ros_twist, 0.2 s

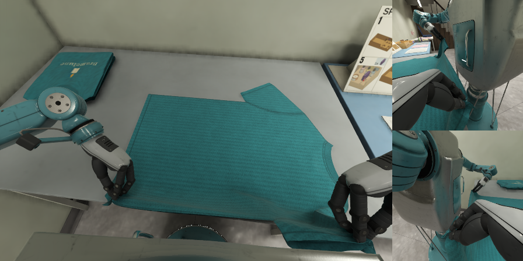R 188 -251 191, -67 4 -74, 13 99 -6, 0, tips 14 35 125, 22 48 125, 4 49 125. L 245 200 92, -62 4 -78, 7 100 0, 0, tips 12 -38 125, 22 -50 126, 4 -53 127. Base. Head 3 56. Camera 162 4 493, 56 3 -83, 5 -100 0

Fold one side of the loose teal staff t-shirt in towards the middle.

right_twist: {linear: {x: -0.018, y: 0.002, z: -0.042}, angular: {x: 0.00, y: 0.00, z: 0.00}}
right_gripper: {position: 0.000}
right_thumb: {thumb_x: 0.000, thumb_y: 0.000, thumb_z: 0.000}
right_index: {index_x: 0.000, index_y: 0.000, index_z: 0.000}
right_middle: {middle_x: 0.000, middle_y: 0.000, middle_z: 0.000}
left_twist: {linear: {x: -0.008, y: -0.002, z: -0.025}, angular: {x: 0.00, y: -0.04, z: 0.00}}
left_gripper: {position: 0.000}
left_thumb: {thumb_x: 0.000, thumb_y: 0.000, thumb_z: 0.000}
left_index: {index_x: 0.000, index_y: 0.000, index_z: 0.000}
left_middle: {middle_x: 0.000, middle_y: 0.000, middle_z: 0.000}
cmd_vel: {linear: {x: 0.000, y: 0.000}, angular: {z: 0.00}}
head: {pan: 0.00, tilt: 0.00}
